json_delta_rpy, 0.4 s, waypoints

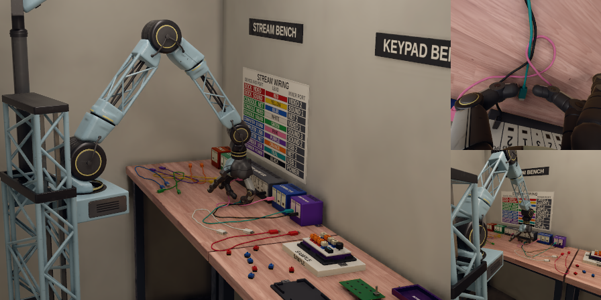R 669 -77 18, 8 9 -99, -19 98 8, 24, tips 0 -25 158, 30 125 157, 0 22 160, -30 122 160. Base. Camera -899 -2158 818, 57 79 -23, 81 -58 1

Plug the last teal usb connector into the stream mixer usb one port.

{"arm": {"position": {"x": 7.2, "y": -0.3, "z": 0.0}, "rotation": {"roll": 1.6, "pitch": -9.2, "yaw": -7.9}, "thumb": {"thumb_x": 0.0, "thumb_y": -1.0, "thumb_z": 0.0}, "index": {"index_x": 0.0, "index_y": 0.1, "index_z": -0.1}, "middle": {"middle_x": 0.0, "middle_y": 0.0, "middle_z": -0.6}, "ring": {"ring_x": 0.0, "ring_y": 3.2, "ring_z": -3.2}}, "base": {"forward": 0.3, "left": 0.0, "turn_left": 0.1}}
